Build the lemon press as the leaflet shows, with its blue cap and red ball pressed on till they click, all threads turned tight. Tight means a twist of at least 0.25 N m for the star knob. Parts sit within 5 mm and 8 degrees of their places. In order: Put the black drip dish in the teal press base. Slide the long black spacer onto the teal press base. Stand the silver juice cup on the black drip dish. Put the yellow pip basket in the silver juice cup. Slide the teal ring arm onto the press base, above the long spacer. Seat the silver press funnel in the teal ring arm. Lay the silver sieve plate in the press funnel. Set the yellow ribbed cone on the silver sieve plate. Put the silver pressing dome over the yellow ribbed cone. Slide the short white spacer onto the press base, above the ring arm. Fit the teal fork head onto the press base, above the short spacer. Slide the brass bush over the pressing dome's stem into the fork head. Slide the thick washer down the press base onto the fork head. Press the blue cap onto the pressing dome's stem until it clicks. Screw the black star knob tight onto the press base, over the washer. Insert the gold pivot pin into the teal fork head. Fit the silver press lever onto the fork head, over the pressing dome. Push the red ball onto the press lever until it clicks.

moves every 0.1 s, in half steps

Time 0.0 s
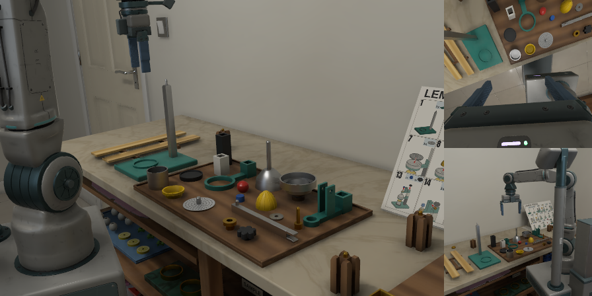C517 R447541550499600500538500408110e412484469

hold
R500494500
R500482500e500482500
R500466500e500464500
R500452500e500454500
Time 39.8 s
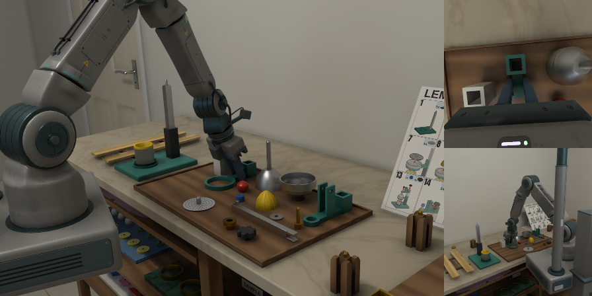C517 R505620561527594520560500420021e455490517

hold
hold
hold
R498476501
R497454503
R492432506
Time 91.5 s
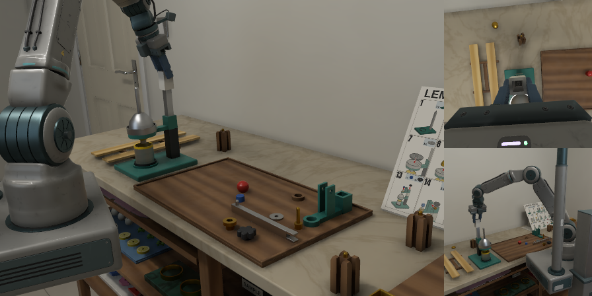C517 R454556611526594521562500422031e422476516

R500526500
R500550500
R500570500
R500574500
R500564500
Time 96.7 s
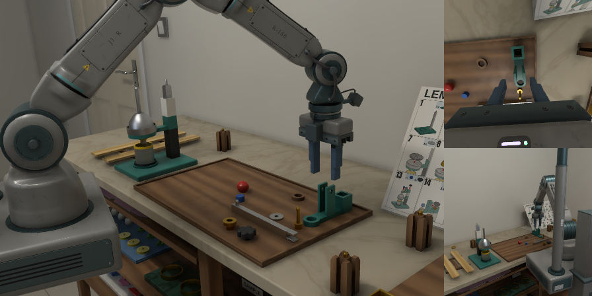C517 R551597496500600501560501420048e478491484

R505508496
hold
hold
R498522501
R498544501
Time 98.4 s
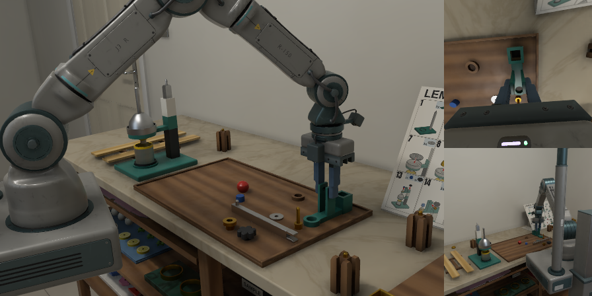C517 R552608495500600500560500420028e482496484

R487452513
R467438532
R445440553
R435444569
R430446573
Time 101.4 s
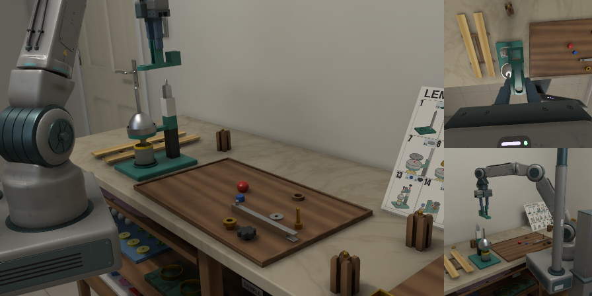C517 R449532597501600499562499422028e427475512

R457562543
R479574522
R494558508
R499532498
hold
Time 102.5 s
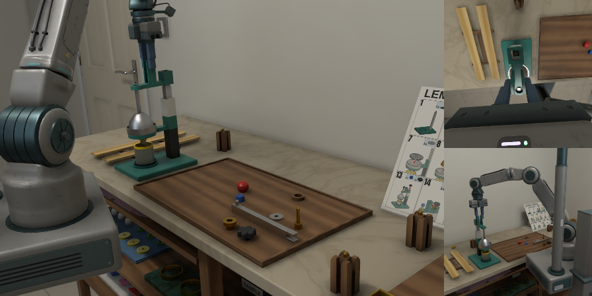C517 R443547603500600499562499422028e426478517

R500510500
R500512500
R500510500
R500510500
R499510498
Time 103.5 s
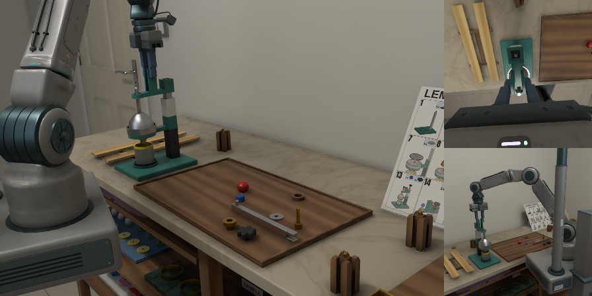C517 R443553603500600499562499422028e427478518

R500510500
R500512500
R499512498e493500504
R499510498
R500510500
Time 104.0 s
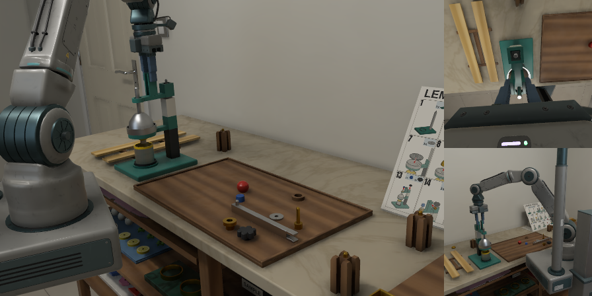C517 R443557603501600499562499422028e426479518

R502510499
R502508499
hold
hold
R500500500500500500510
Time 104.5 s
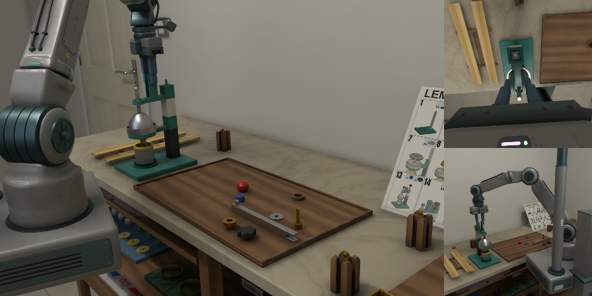C517 R443558603501600500562499422028e426479519

hold
hold
hold
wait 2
R500474500
R502444496
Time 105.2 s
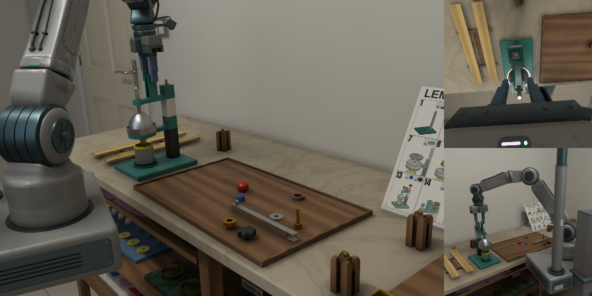C517 R443557603501600500562499422038e426479518

R508420481
R517416460
R531448433
R540492413
R545530406
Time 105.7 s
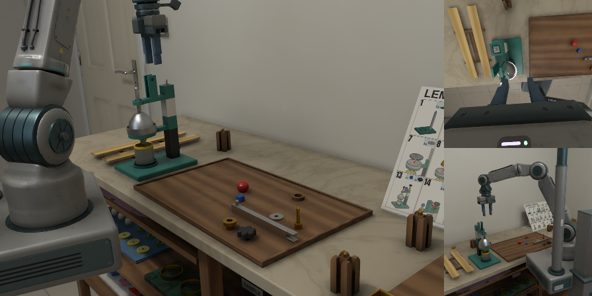C517 R450543588501600500562500422038e425472506

R542548409
R540556413
R540556413
R540556413
R540558413
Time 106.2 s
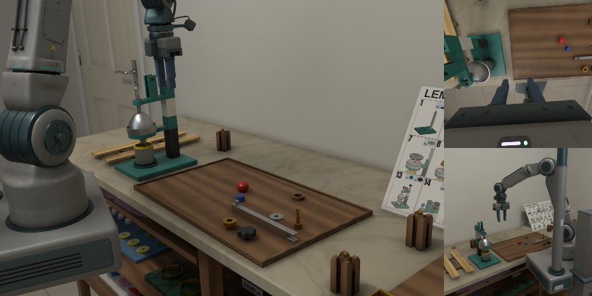C517 R461558565501600500562500422038e425466493

R540558413
R541556412
R541556412
R540556413
R539556411
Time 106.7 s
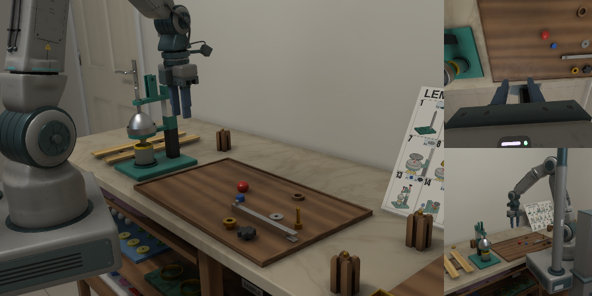C517 R471573543501600500562500422038e426465486

R540556413
R540556413
R540558413
R540558413498500501500
R541556412
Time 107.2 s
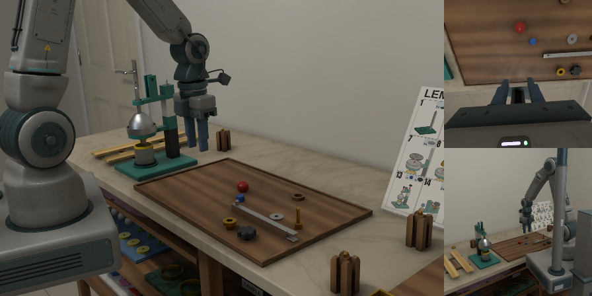C517 R482587521500600500562500422038e431465484

R541556412500500500500
R540556413
R540556413
R541556415
R540556413
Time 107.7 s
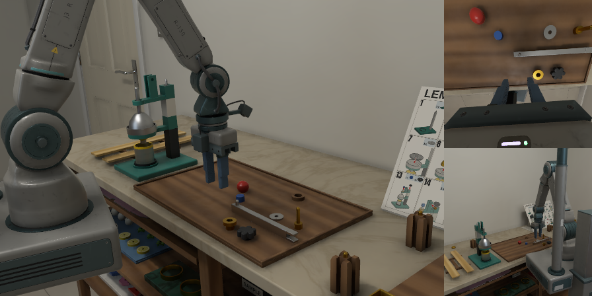C517 R493602498500600500562500422038e445469483

R538554417
R527550439
R515544465500500500500
R504526486
R502510496
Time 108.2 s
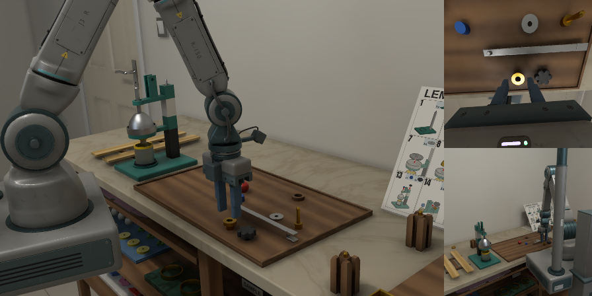C517 R498612487500600500562500422038e458475480

hold
hold
R501514502
R500528500
R500530500
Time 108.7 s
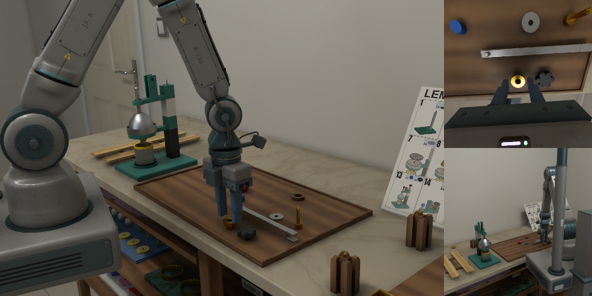C517 R498615487500600500562500421038e461477481

R500520500
R500510500
hold
hold
R500500500500500500482
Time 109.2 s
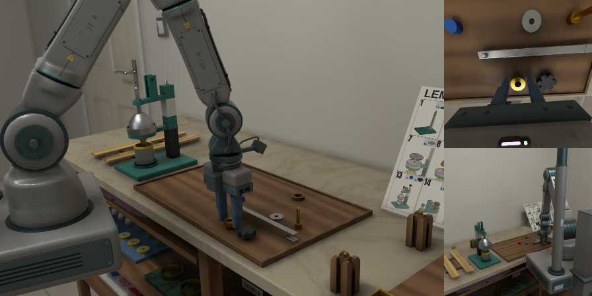C517 R498618487500600500562500421038e463478481

hold
hold
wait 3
R497474505
R490450516
R475438542
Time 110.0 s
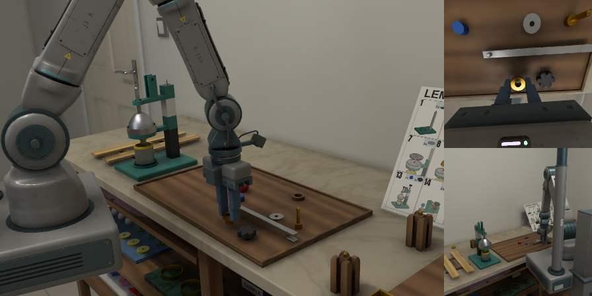C517 R497613488500600500562500421028e458475481

R461442566
R455444581
R452446586
R449448586
R450448587
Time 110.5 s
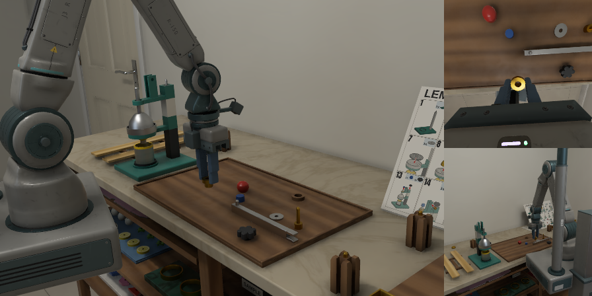C517 R486599508500600500562500422028e440468485

R450448587
R450448587
R449448586
R449448586
R450448587
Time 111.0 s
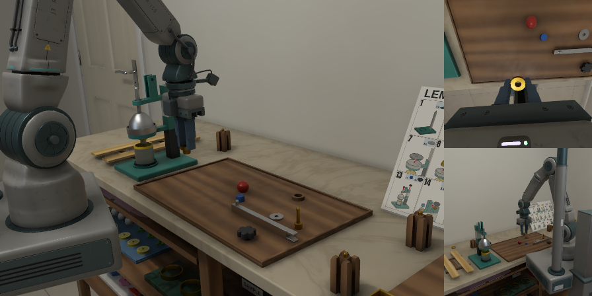C517 R474587528500600500562500421028e428465485

R452448586
R452448586
R452448586
R450448587
R449448586
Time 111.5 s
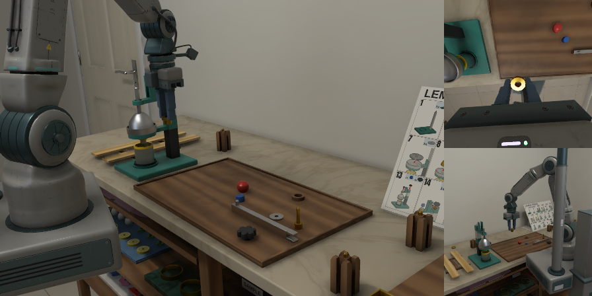C517 R461573550500600500562500421028e424465488

R449448586
R452448586e491508536
R452448586
R450448587
R450448585
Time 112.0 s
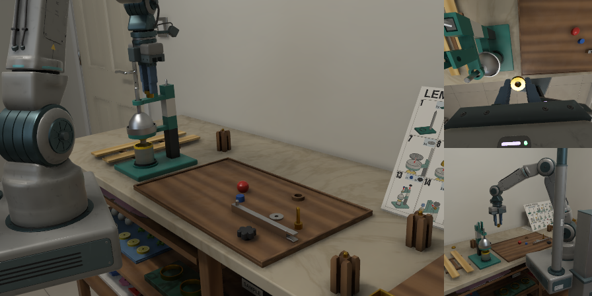C517 R446558575500600500562500422028e422467497

R452450586500500503500
R450456585
R454468579
R469500554
R485528525
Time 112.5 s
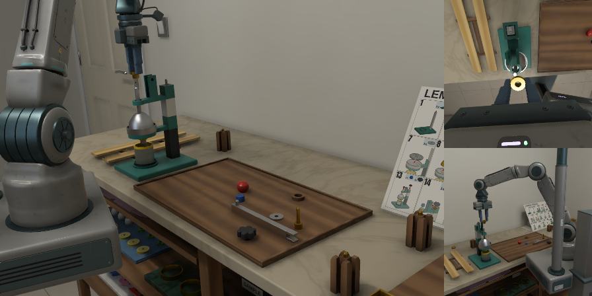C517 R434550594499600499562500422028e421473510

R496528508
hold
hold
hold
R502508499
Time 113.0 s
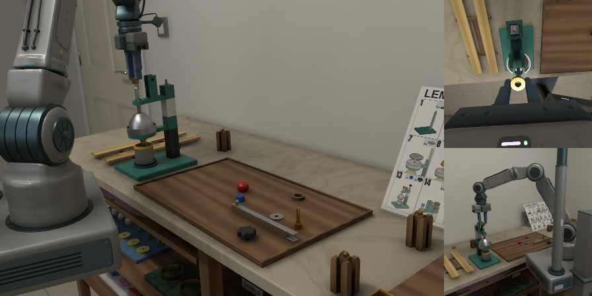C517 R434553596499600500562500422028e421473511

R502518499498500501500
R502524499
R502526499
R502536499
R502542499
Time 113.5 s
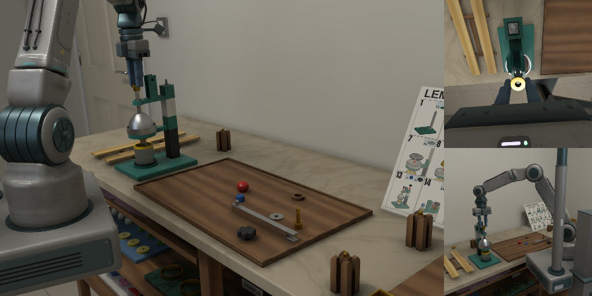C517 R434560595498600499562500422028e422474513

R503538500
R501526502
R500520500
R499520498
R500520500
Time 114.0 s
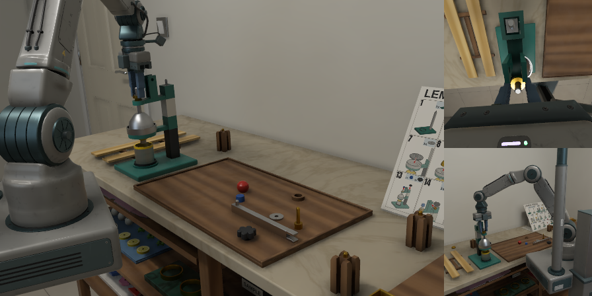C517 R434567596498600499562500422028e423476515

R500524500
R500530500
R500530500
R500524500
hold
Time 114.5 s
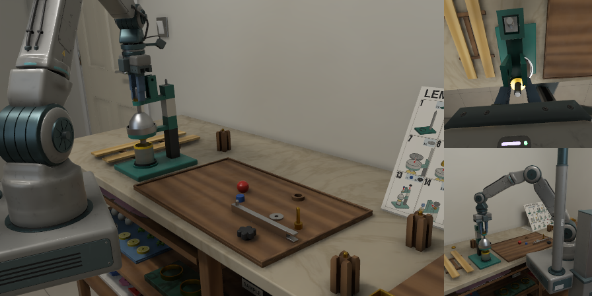C517 R434569595499600500562500422028e423476516

hold
R500510500
R500500500
R500498500
R500498500500500500512
hold
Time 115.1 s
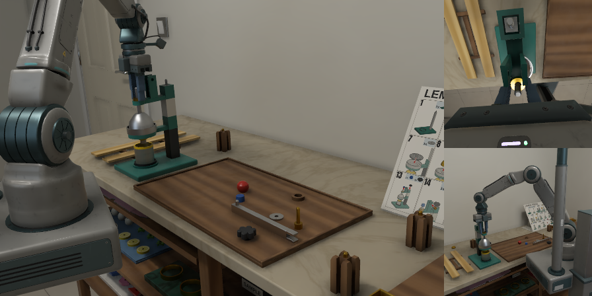C517 R434569595498600499562500422037e423476516

hold
hold
hold
hold
R502472499
R502442496
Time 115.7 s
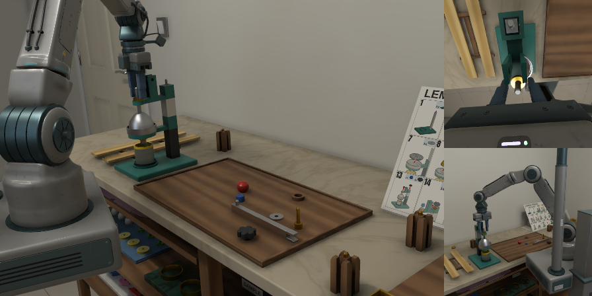C517 R434567596498600499562500422040e423476515

R509418480
R520418458500500500512
R535446432
R544488412
R549524405
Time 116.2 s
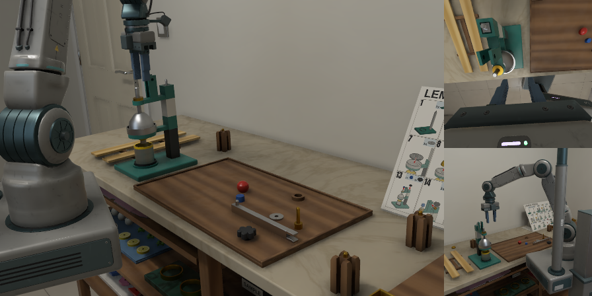C517 R442553581498600500562501422043e422469501

R548542407
R546550408
R547552409
R550552410
R551554411
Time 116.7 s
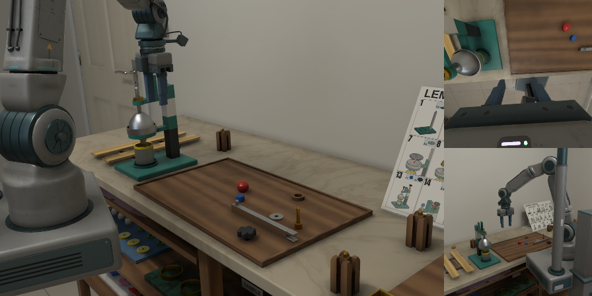C517 R455566557498600500562501421052e422465489

R554552414
R559552418
R563552420
R567552421500500497500
R570552424
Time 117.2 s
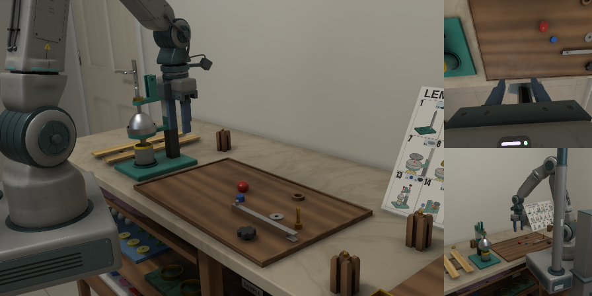C517 R469578538499600500562501421052e426464485

R570552427
R575552431
R578552434
R582550436
R583550440e563528520
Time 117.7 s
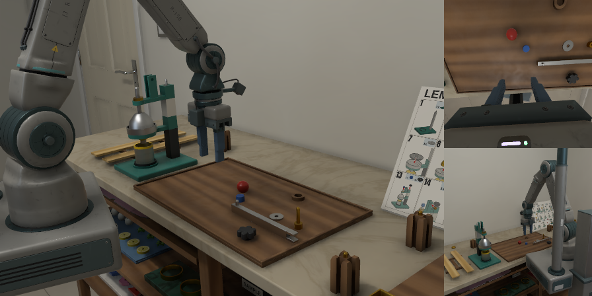C517 R489592521499600500562501421052e439468489

R585550443
R585550443
R587550442
R587550442
R584550444
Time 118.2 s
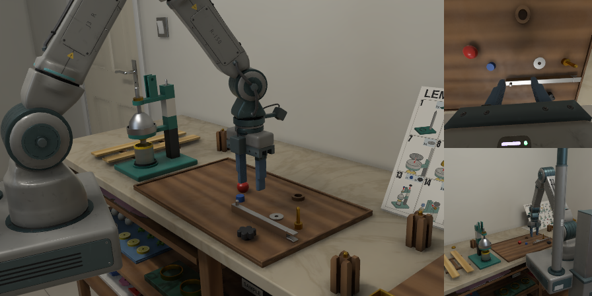C517 R513606505499600500562501421052e458478491

R581550447
R559546459
R535542476
R514524491
hold
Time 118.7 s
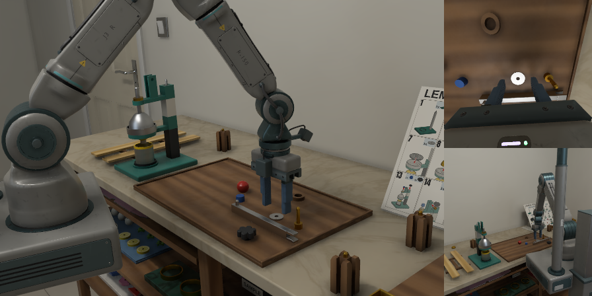C517 R524616498499600500562500421052e472487488

R500500500
hold
R500500500
hold
R500506500
R500522500
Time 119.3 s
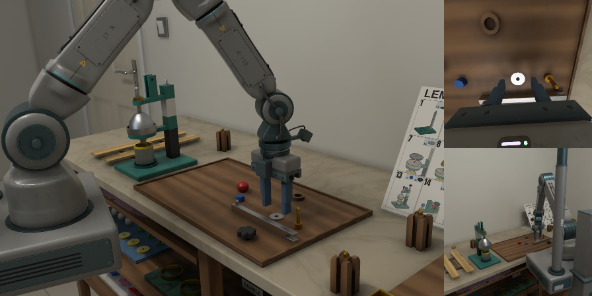C517 R524617498499600500562500421052e472487489

R500530500
R500526500
R500514500
R500506500
hold
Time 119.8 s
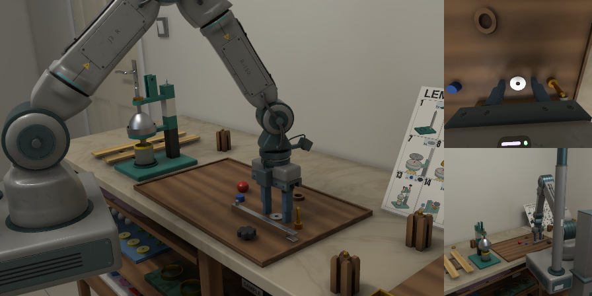C517 R524621498499600500562500421052e475490489

hold
R500500500500500500475
hold
hold
R500500500500500500495
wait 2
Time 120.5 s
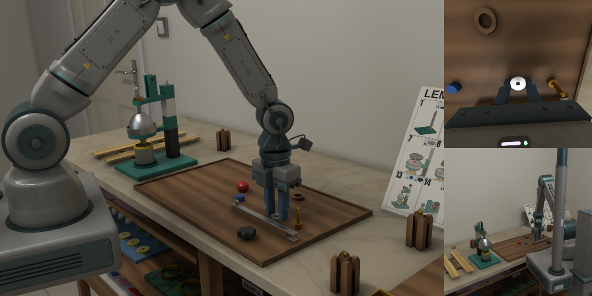C517 R524621498499600500562500421030e475490489

R498476501
R497452505
R488432520
R478432536
R464436558
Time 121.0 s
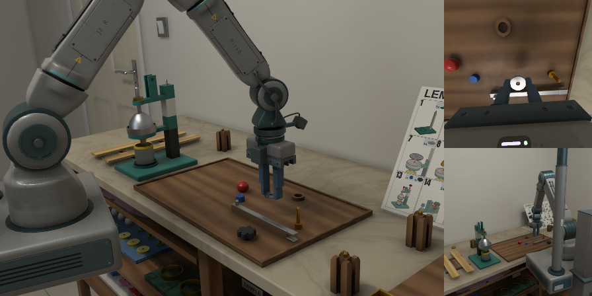C517 R521608503500600500562500421030e467483489

R453444575
R447450587
R446452588
R447454587
R447452587
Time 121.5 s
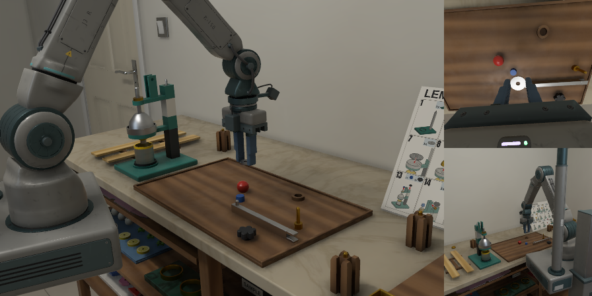C517 R508595525500600500562500421030e452476495

R446452588
R446452588
R447452587
R447452587
R447452587
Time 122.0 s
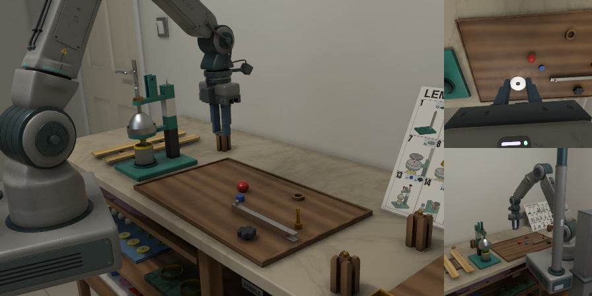C517 R493583547500600500562500421030e441473499

R446452588
R447452590
R449452589
R447452587
R447454587
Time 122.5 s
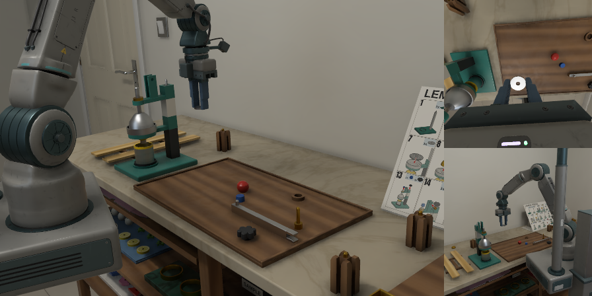C517 R479570570499600500562500421030e435473504

R446454588
R447452587e479514538
R447452587
R447452587
R447452587
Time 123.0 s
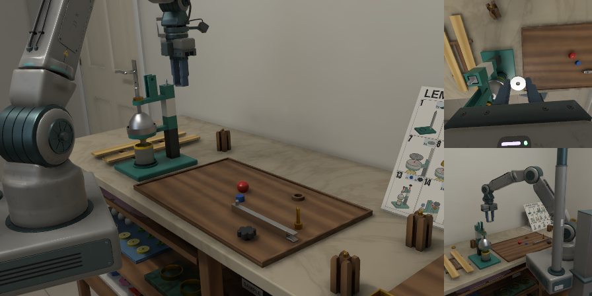C517 R467559590499600499562500422030e430477514

R447454587
R446462586
R451474579
R466502554
R485528525
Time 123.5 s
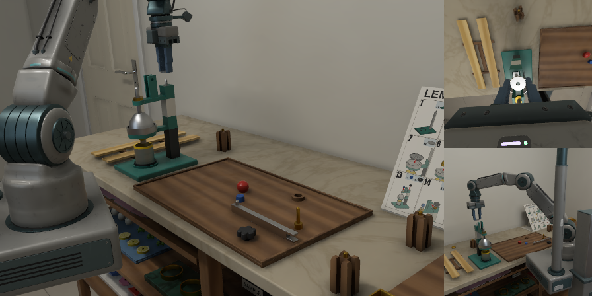C517 R454553611499600499562500422030e428485527

R496528508
hold
hold
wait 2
R502502499
R500504497
